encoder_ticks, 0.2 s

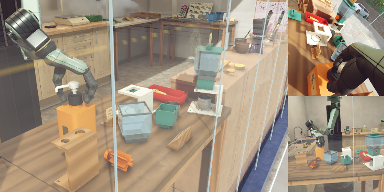R joints 51 21 97 40 -111 -72, 483 -297 155, 0 0 -100, 79 62 0, 49, tips 20 22 149, 27 90 150, 6 90 150, -16 91 145. Torso joints 821. Camera 1003 -984 490, -35 86 -37, 92 38 1
2623,2287,3149,2501,786,1234,49,20,22,149,27,90,150,6,90,150,-16,91,145,821

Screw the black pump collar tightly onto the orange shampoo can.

2623,2286,3150,2501,787,1237,41,20,26,149,27,86,150,5,85,150,-16,86,145,821
